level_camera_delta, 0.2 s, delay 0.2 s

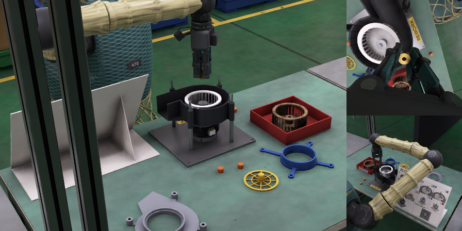R 60 774 1679, 0 100 1, 23 -1 97, 21. Base. Camera 987, -2 49 87, 100 4 0

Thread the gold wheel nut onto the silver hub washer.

R498499434499472500490 B500500500
